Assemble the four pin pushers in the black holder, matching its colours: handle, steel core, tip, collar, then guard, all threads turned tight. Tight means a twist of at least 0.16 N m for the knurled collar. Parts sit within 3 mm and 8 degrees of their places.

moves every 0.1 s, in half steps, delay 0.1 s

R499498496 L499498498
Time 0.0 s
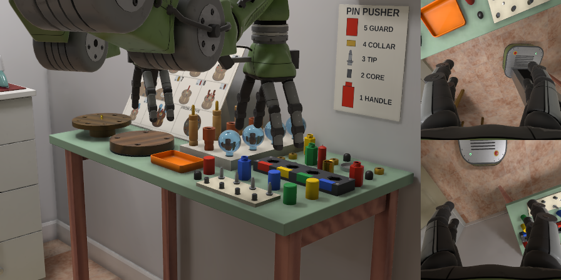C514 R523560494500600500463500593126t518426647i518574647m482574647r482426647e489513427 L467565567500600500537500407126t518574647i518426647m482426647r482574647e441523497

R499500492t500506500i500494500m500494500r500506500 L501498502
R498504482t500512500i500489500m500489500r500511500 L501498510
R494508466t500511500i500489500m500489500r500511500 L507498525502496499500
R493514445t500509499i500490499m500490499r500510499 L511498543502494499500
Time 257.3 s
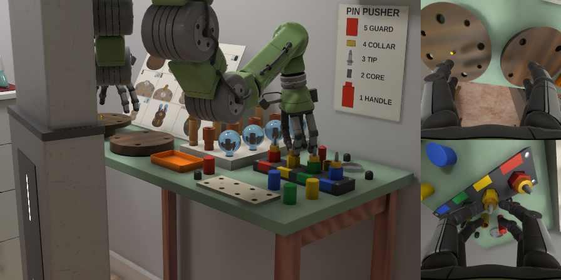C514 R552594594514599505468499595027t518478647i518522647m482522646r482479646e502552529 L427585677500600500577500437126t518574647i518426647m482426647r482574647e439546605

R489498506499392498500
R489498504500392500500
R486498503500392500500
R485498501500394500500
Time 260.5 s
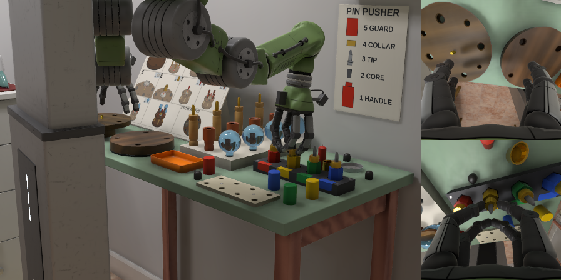C514 R545594591487599494542500409017t518484646i518517646m482506643r482495643e506536534 L427585677500600500577500437126t518574647i518426647m482426647r482574647e439547605

R500498511501610502500
R504498511501610502500
R506500511500610500500
R507500508500610500500
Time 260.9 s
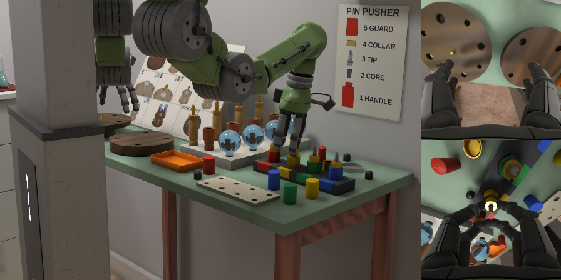C514 R545594594486599506461500408017t518484646i518517646m482505643r482495643e505543531 L427585677500600500578500437126t518574647i518426647m482426647r482574647e439547605

R508500506500610500500
R510498505500610500500
R511498502500608500500
R513500500500610500500
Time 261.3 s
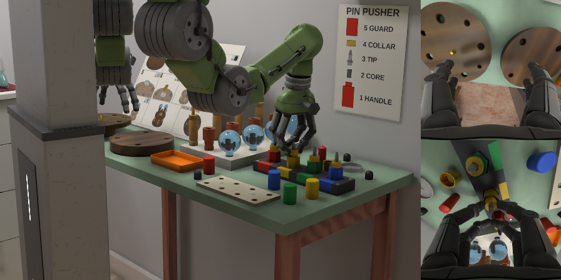C514 R547594597495599514406500467017t518484646i518517646m482505643r482495643e503548529 L427585677500600500577500437126t518574647i518426647m482426647r482574647e439547605

R514500497500610500500
R513498493501610502500
R511498490501610502500
R509500488500608500500
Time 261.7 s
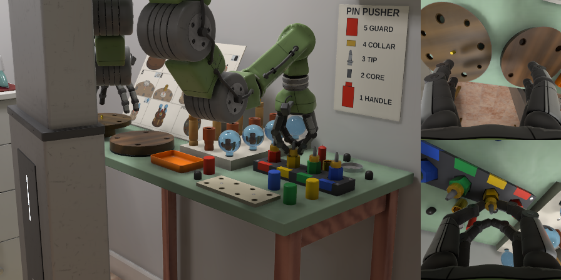C514 R550594596507599513412500547017t518484646i518517646m482505643r482495643e501551528 L427585677500600500577500437126t518574647i518426647m482426647r482574647e439547605

R506500487500608500500
R504498486500610500500
R501498485500610500500
R499500485500610500500
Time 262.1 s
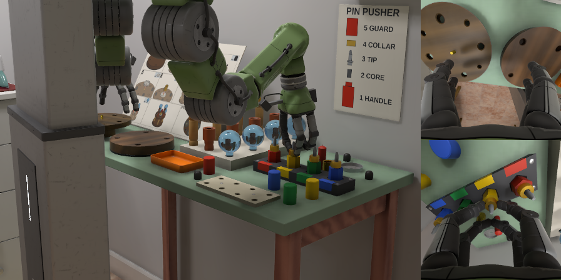C514 R552594594514599504475500597017t518484646i518517646m482505643r482495643e502552530 L427585677500600500577500437126t518574647i518426647m482426647r482574647e439547605

R497500484500610500500
R495498485500610500500
R491498486500608500500
R490500489500608500500
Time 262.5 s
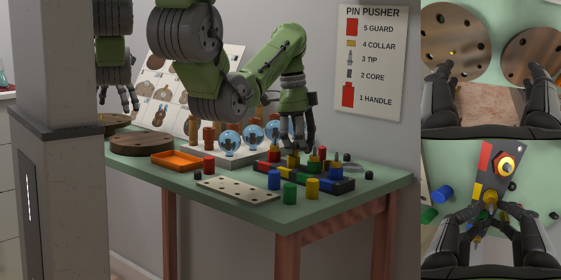C514 R552594590513599492555500583017t518484646i518517646m482505643r482495643e503552533 L427585677500600500577500437126t518574647i518426647m482426647r482574647e439547605

R488500491501606502500t500512495i500482493m500490495r500510495
R489498493500588500500t500504498i500494498m500497498r500503498
R492498494500564500500t500499500i500501500m500501500r500499500
R494500496500536500500t500499500i500501500m500501500r500499500
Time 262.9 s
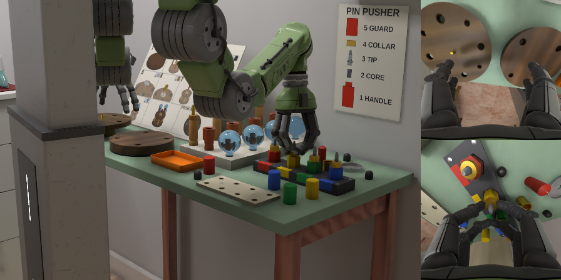C514 R549594589503599485598500522018t518484646i518517647m482506643r482494643e506552536 L427585677500600500577500437126t518574647i518426647m482426647r482574647e439547605

Rt500499500i500502500m500502500r500498500
Rt500498500i500502500m500502500r500498500
R499498498t500496500i500504500m500507501r500493501
Rt500496500m500510502r500490502
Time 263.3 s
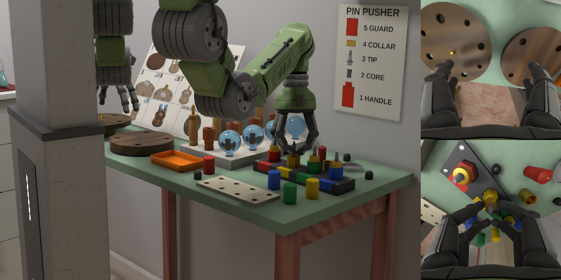C514 R549594588501599485600500506022t518481647i518520647m482508643r482492643e506552536 L427585677500600500577500437126t518574647i518426647m482426647r482574647e439547605

Rt500498500i500501500m500510503r500490503
Rm500508502r500492502
R499500498502498499500
R499500498502490499500
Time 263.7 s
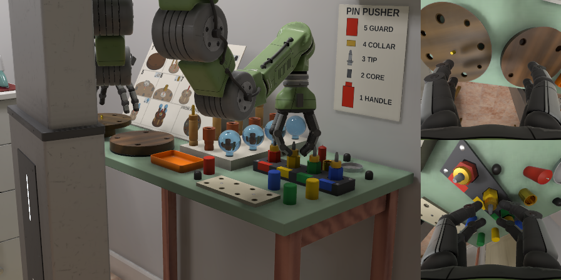C514 R549594588501599485600500506028t518478647i518522647m482519646r482481646e506552536 L427585677500600500577500437126t518574647i518426647m482426647r482574647e439547605

R503498497500470500500
R506498498500448500500
R509500501500422500500
R510500505500402500500
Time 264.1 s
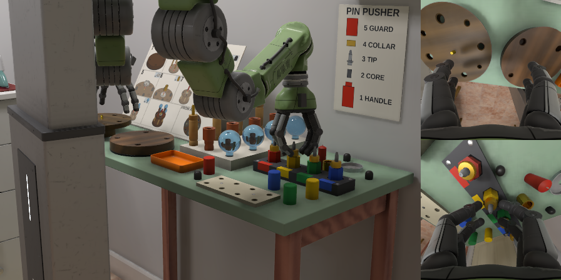C514 R549594589504599486596500528028t518478647i518522647m482521646r482479646e505552536 L427585677500600500577500437126t518574647i518426647m482426647r482574647e439547605

R511498507500394500500
R509498507502392499500
R505498509502392499500
R504498511499392498500
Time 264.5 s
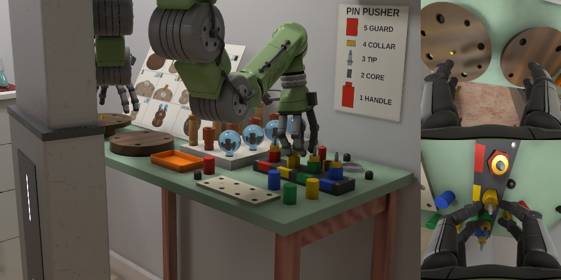C514 R552594591513599495539500592028t518478647i518522647m482521646r482479646e503553532 L427585677500600500577500437126t518574647i518426647m482426647r482574647e439547605

R500500511499392498500
R498498511502394499500
R495500510500392500500
R493500509500392500500
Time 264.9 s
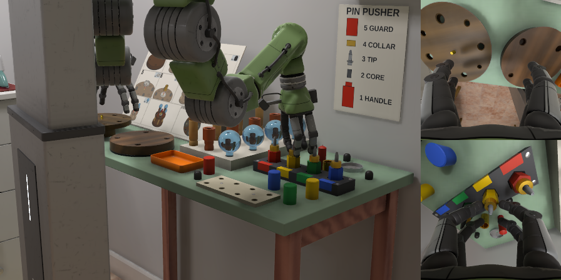C514 R552594594514599505469500595028t518478647i518522647m482521646r482479646e502553530 L427585677500600500577500437126t518574647i518426647m482426647r482574647e439547605

R489498506500392500500
R487498505500394500500
R486500503500392500500
R485500501502390499500
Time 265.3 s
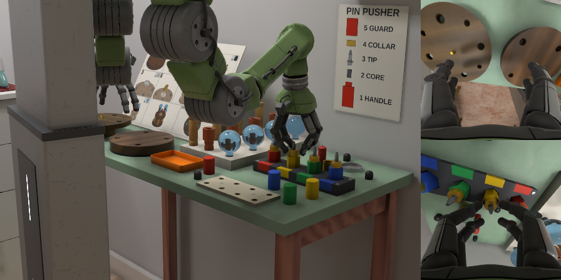C514 R550594596506599513409500542028t518478647i518522647m482521646r482479646e502552528 L427585677500600500577500437126t518574647i518426647m482426647r482574647e439547605

R486498496502392499500
R485498495500392500500
R487498492500392500500
R488498489500392500500
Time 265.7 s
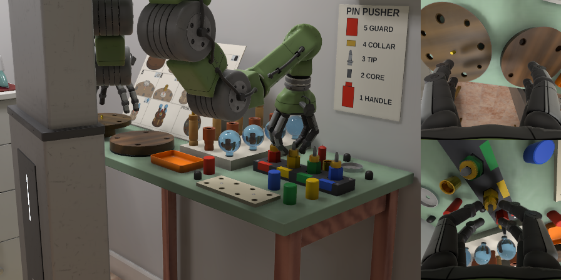C514 R547594596494599514407500462028t518478647i518522647m482521646r482479646e503550529 L427585677500600500577500437126t518574647i518426647m482426647r482574647e439547605

R489500487500392500500
R493500486502390499500
R495498485502390499500
R497498484499392498500
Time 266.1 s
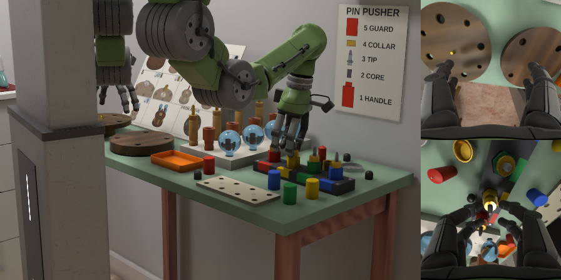C514 R544594594486599506465500406028t518478647i518522647m482521646r482479646e505545532 L427585677500600500577500437126t518574647i518426647m482426647r482574647e439547605

R501498485499392498500
R504498486502392499500
R505500485500392500500
R508500487500394500500
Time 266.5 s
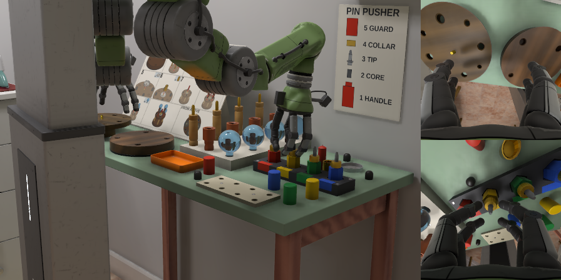C514 R545594591487599494545500411028t518478647i518522647m482521646r482479646e506539534 L427585677500600500577500437126t518574647i518426647m482426647r482574647e439547605

R507498491500412500500
R506498494500434500500t500503500i500497500m500498500r500502500
R504500494500462500500t500508500i500494500m500492500r500507500
R501500496502484499500m500496500r500509500
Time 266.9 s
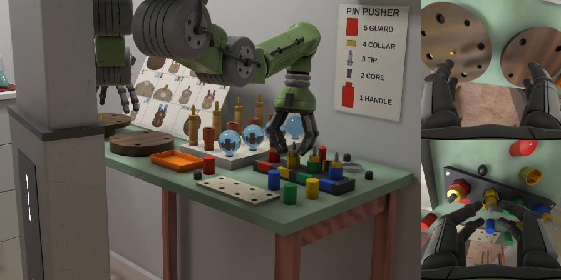C514 R547594589493599486590500457027t518479647i518521647m482521646r482479646e506535535 L427585677500600500577500437126t518574647i518426647m482426647r482574647e439547605

R499498498502494499500i500494500m500496500r500504500
Rt500499499i500499499m500495500r500504500
Rt500507497i500490496m500492497r500506497
Rt500514495i500482493m500485494r500514494
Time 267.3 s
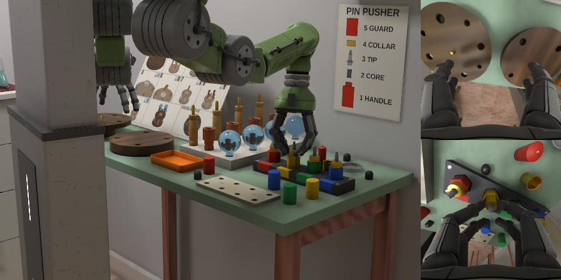C514 R547594589495599487593500464020t518482647i518519648m482515646r482486646e506534534 L427585677500600500577500437126t518574647i518426647m482426647r482574647e439547605

Rt500519492i500476489m500481490r500519490
Rt500517493i500476489m500486493r500515493
R499498496500506500500i500475489
R497498499500526500500m500488494
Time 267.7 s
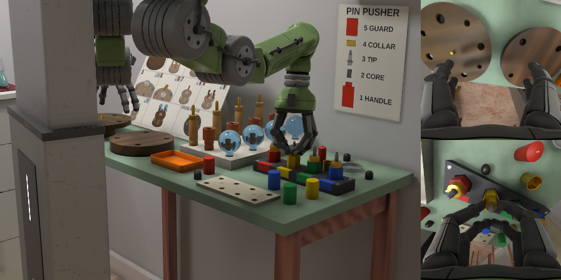C514 R547594589495599486593500464017t518485646i518518647m482506643r482495642e506534534 L427585677500600500577500437126t518574647i518426647m482426647r482574647e439547605

R494498502500552500500
R491500503500580500500
R489500506500600500500
R491498510500608500500
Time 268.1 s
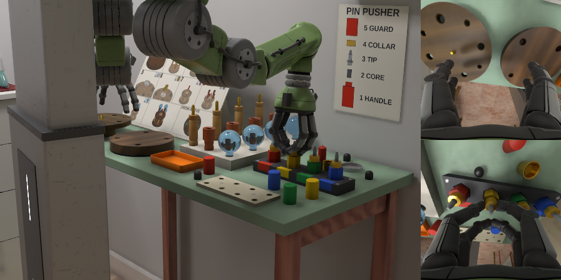C514 R546594590490599489574500433017t518485646i518517647m482506643r482495643e506536534 L427585677500600500577500437126t518574647i518426647m482426647r482574647e439547605

R495498510500608500500
R498498511500610500500
R500500511500610500500
R501500510500610500500
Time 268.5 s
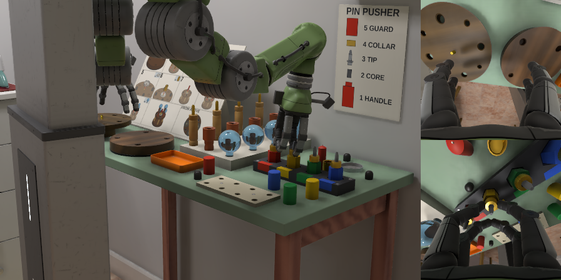C514 R544594593485599500501500400017t518485646i518517647m482506643r482495643e506542533 L427585677500600500577500437126t518574647i518426647m482426647r482574647e439547605

R505500509500610500500
R507498508500612500500
R509498507500610500500
R510500505500610500500
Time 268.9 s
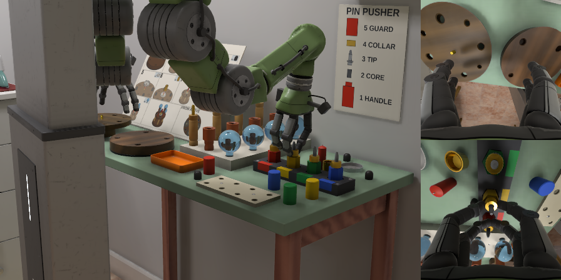C514 R546594596490599511427500432017t518485646i518517647m482506643r482495643e504548530 L427585677500600500577500437126t518574647i518426647m482426647r482574647e439547605

R513500502500610500500
R515498499500610500500
R511498496500610500500
R511500494500610500500
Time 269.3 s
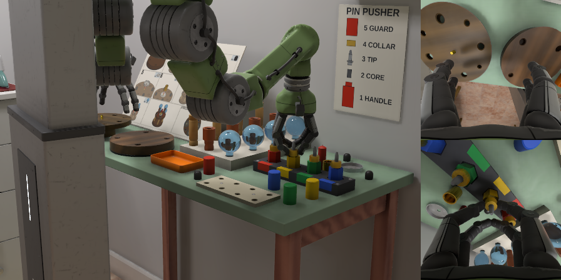C514 R549594597501599515400500509017t518485646i518517647m482506643r482495643e502552529 L427585677500600500577500437126t518574647i518426647m482426647r482574647e439547605

R511500490500612500500
R509498488502610499500
R506498487502610499500
R505498485501610502500
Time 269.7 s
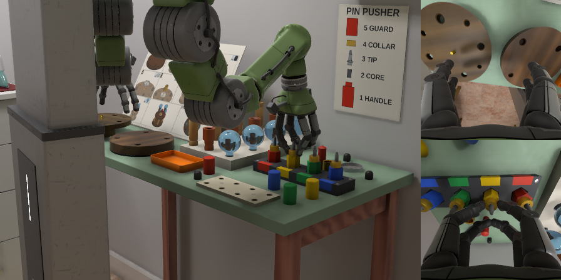C514 R552595595512599509440500580017t518485646i518517647m482506643r482495643e501554529 L427585677500600500577500437126t518574647i518426647m482426647r482574647e439547605

R501500485501610502500
R498500484500610500500
R497498484500610500500
R493498486500610500500
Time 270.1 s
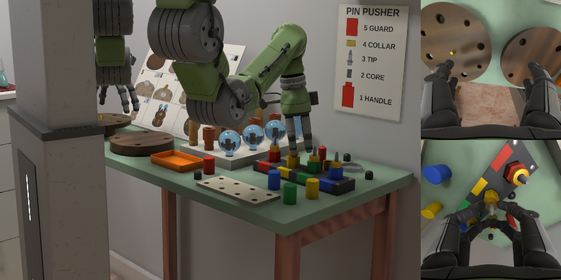C514 R552595592515599497519500598017t518485646i518517647m482506643r482495643e503554532 L427585677500600500577500437126t518574647i518426647m482426647r482574647e439547605

R491500486500610500500
R488498489500610500500
R487498492500606500500t500513495i500481493m500491496r500509496
R489500493500588500500t500504499i500493498m500497499r500503499
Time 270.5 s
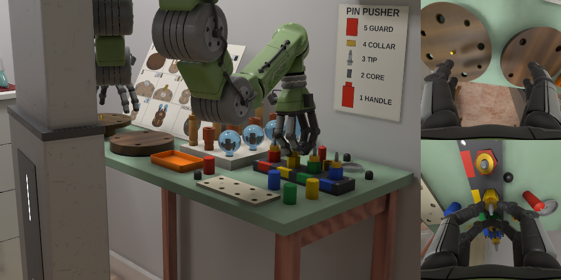C514 R550595589508599487586500552017t518485646i518517646m482506643r482495643e505554535 L427585677500600500577500437126t518574647i518426647m482426647r482574647e439547605

R492500494500566500500t500499500i500501500m500501500r500499500
R495498498500536500500i500501500m500501500r500499500
Rt500499500i500502500m500501500r500498500
Rt500498500i500502500m500502500r500498500
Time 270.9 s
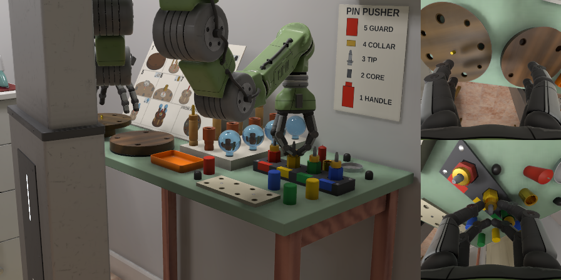C514 R548595588501599485600500504021t518482647i518519647m482507643r482493643e506552536 L427585677500600500577500437126t518574647i518426647m482426647r482574647e439547605

Rt500496499i500504499m500507500r500493500
Rm500510502r500490502
Ri500501500m500510503r500490503
Rm500507502r500492502
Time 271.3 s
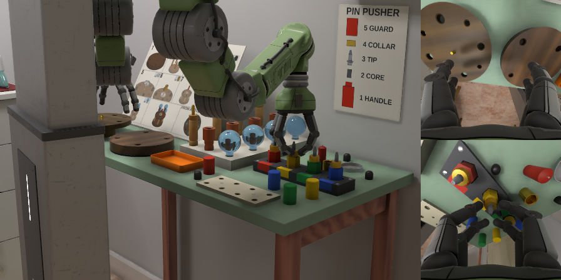C514 R549595589501599485600500504028t518479646i518522646m482513644r482487644e506552536 L427585677500600500577500437126t518574647i518426647m482426647r482574647e439547605

R499500496502498499500m500505501r500495501
R501500497502492499500t501500501i500499500m500503501r500497501
R504498499500470500500
R506498500500446500500
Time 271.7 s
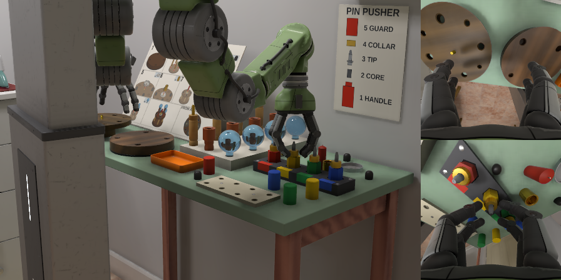C514 R549595588501599485600500506028t518478646i518522647m482521646r482479646e506552536 L427585677500600500577500437126t518574647i518426647m482426647r482574647e439547605

R509498501500418500500
R511498502500398500500
R510500505500390500500
R510500509500390500500
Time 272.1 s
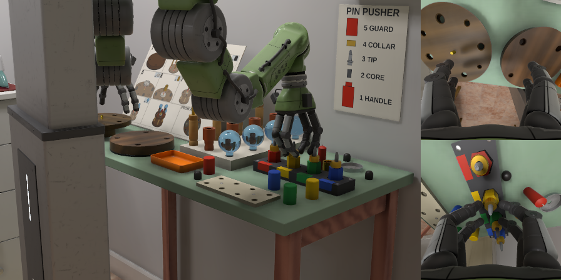C514 R551595589509599488580500560028t519478647i518522647m482522647r482478647e504553534 L427585677500600500577500437126t518574647i518426647m482426647r482574647e439547605

R506498511500390500500
R504498511502388499500
R500498511502388499500
R496498512500388500500
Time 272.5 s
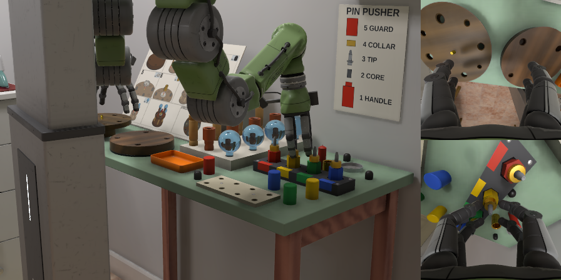C514 R553595592515599499508500600028t519478647i518522647m482522647r482479647e502553531 L427585677500600500577500437126t518574647i518426647m482426647r482574647e439547605

R493500511500390500500
R493500509502390499500
R489500506500388500500
R487498505499388498500
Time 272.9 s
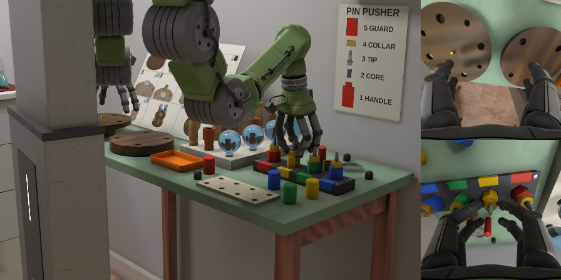C514 R551595596510599511431499572028t519478647i518522647m482522647r482479647e502553529 L427585677500600500577500437126t518574647i518426647m482426647r482574647e439547605

R484498503502388499500
R485500499500388500500
R486498496500388500500
R485498495500392500500
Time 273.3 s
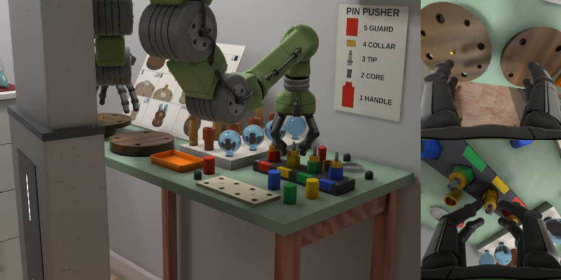C514 R548595597499599515400500496028t519478647i518522647m482522647r482479647e502551529 L427585677500600500577500437126t518574647i518426647m482426647r482574647e439547605

R489498493502410499500
R493500492502432499500t500504500i500497500m500497500r500503500
R495500493500460500500t500506500i500491500m500495500r500505500
R497498497500482500500t500506500i500495500m500495500r500505500
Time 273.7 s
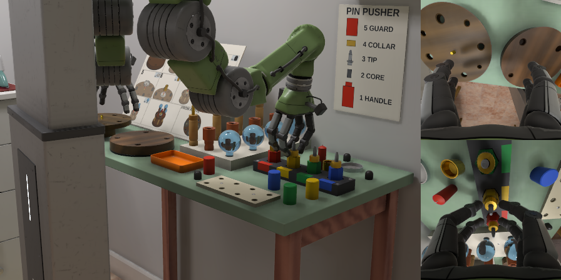C514 R546595596490599512425500434026t519479647i518521647m482521647r482479647e504548530 L427585677500600500577500437126t518574647i518426647m482426647r482574647e439547605

Ri500495500m500495500r500505500
Rt500501499i500500499m500495500r500505500
Rt500503499i500496499m500498500r500501500
Rt500510496i500487495m500491496r500508496
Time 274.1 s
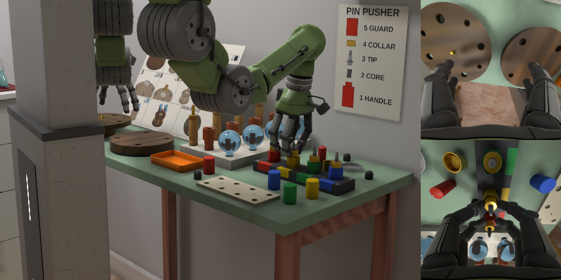C514 R545595596489599511431500428020t519482648i518518647m482515647r482485647e504548530 L427585677500600500577500437126t518574647i518426647m482426647r482574647e439547605

R499498498500504500500t500515494i500479491m500484492r500516492
R502498499500524500500t500518492i500474488m500480490r500520490
R504500501500548500500i500475489m500487494r500514494
R507500502500572500500m500488494
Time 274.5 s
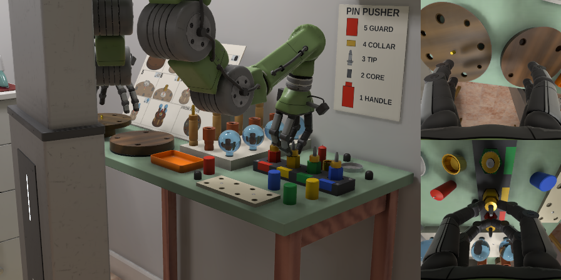C514 R546595596490599511425500433017t519484647i518517646m482506643r482494642e504548530 L427585677500600500577500437126t518574647i518426647m482426647r482574647e439547605

R510498503500590500500
R511498502500598500500
R511500500500600500500
R511498496500600500500
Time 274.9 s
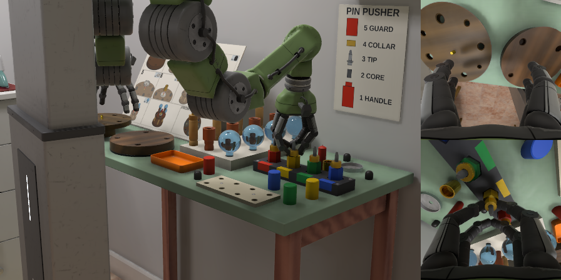C514 R548595597498599515400500490017t519484647i518517646m482506643r482495643e503551529 L427585677500600500577500437126t518574647i518426647m482426647r482574647e439547605

R510498492500600500500
R510500492500600500500
R509500490500600500500
R509500488500602500500
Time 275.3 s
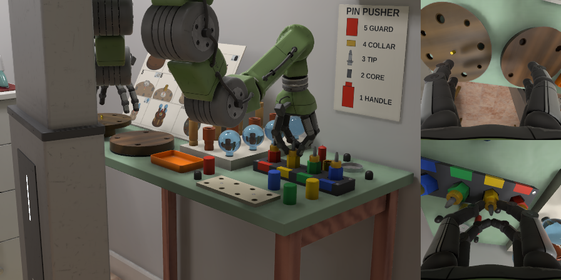C514 R551595596509599512421500561017t519484647i518517646m482506643r482495643e502553529 L427585677500600500577500437126t518574647i518426647m482426647r482574647e439547605

R506498487500602500500
R502498487500600500500
R501500485500600500500
R501500485499602498500
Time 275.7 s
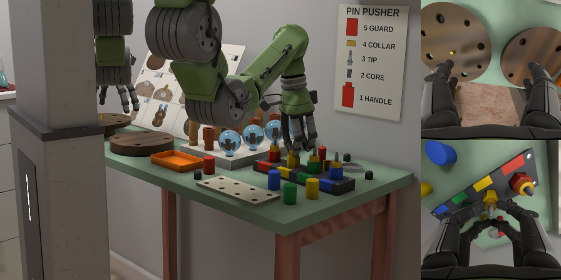C514 R552595593514599503485500599017t518484647i518516646m482506643r482495643e502554530 L427585677500600500577500437126t518574647i518426647m482426647r482574647e439547605

R499500485499600498500t501514495i500482493m500491496r500509496
R500500487500582500500t500505499i500494499m500497499r500503499
R500500489500562500500t500499500i500501500m500501500r500499500
R501500491500536500500t500498500i500502500m500501500r500499500
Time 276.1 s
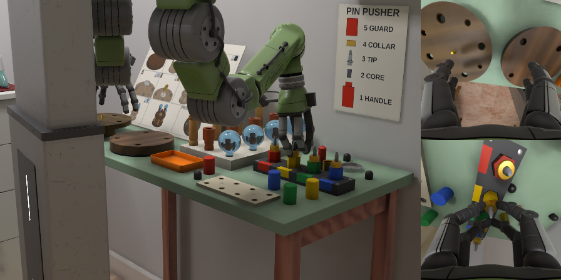C514 R551595591513599493552500586015t517484647i518515646m482506643r482494643e503554533 L427585677500600500578500437126t518574647i518426647m482426647r482574647e439547605

Rt500497500i500503501m500501500r500498500
R504500494t500497500i500504501m500502500r500498500
Rt500495500i500507501m500507501r500493501
Rt501497500i500507500m500510502r500490502
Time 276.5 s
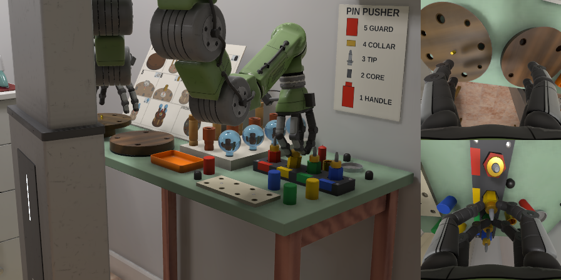C514 R551595590512599491565499576020t517481647i518518646m482508643r482492643e504554534 L427585677500600500577500437126t518574647i518426647m482426647r482574647e439547605

Ri500504500m500510502r500490502
Ri500499500m500507502r500492502
Ri500498500m500505502
R499498496500496500500m500503501
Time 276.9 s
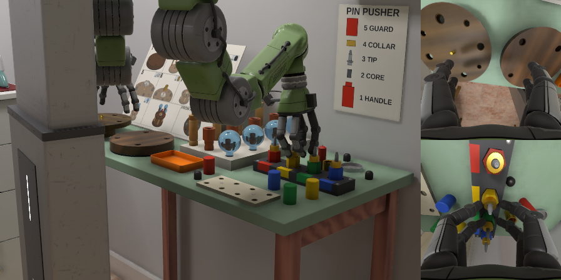C514 R552595590511599491565500576029t518478647i518523647m482518646r482481646e504554534 L427585677500600500577500437126t518574647i518426647m482426647r482574647e439547605

R499498496500494500500
R499498498500496500500
hold
hold
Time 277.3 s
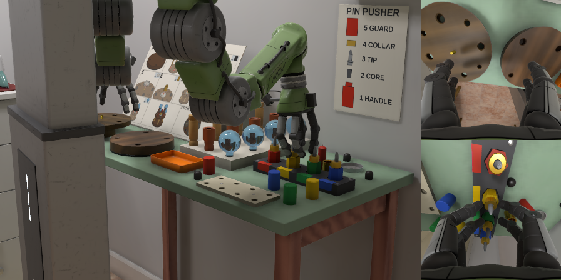C514 R552595590512599491562500578027t518478647i518522647m482521647r482479646e504554534 L427585677500600500577500437126t518574647i518426647m482426647r482574647e439547605

hold
R499500496500496500500
R499500496500494500500t500504500i500497500m500497500r500502501
R499498498500496500500t500506500i500495500m500495500r500504501
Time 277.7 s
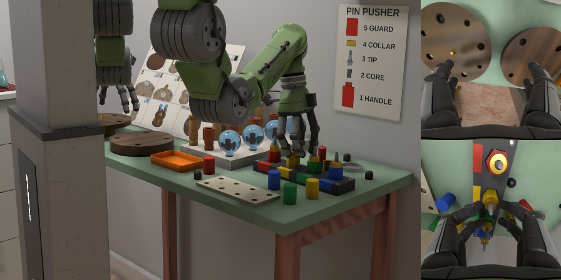C514 R552595590512599491561500579027t518479647i518521647m482521647r482479646e504554533 L427585677500600500577500437126t518574647i518426647m482426647r482574647e439547605

Rt500506500i500495500m500495500r500505500
Rt500506500i500498500m500495500r500506500
Rt500501499i500500499m500495500r500506499
Rt500500499m500495500r500506500
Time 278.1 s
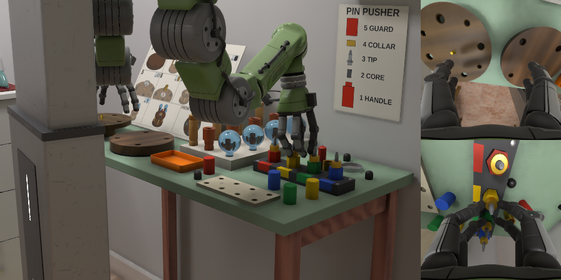C514 R552595590512599491560500580020t518484648i518520647m482515647r482485647e504554534 L427585677500600500577500437126t518574647i518426647m482426647r482574647e439547605

Rt500503499i500497499m500499500r500501500
Rt500517493i500478492m500482491r500518491
Rt500529485i500461479m500466478r500534477
Rt500536477i500452466m500459467r500541467
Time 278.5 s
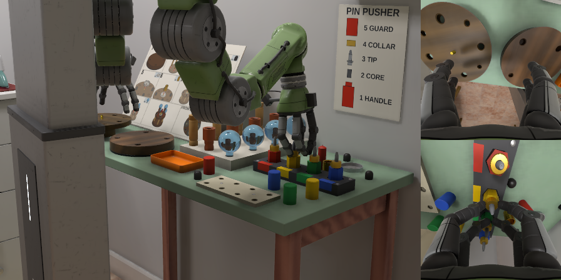C514 R552595590512599491560500580017t518485646i518518646m482506643r482495643e504554534 L427585677500600500577500437126t518574647i518426647m482426647r482574647e439547605

Rt500535478i500452467m500464472r500536472
hold
hold
R499498496502514499500
R496498495502528499500
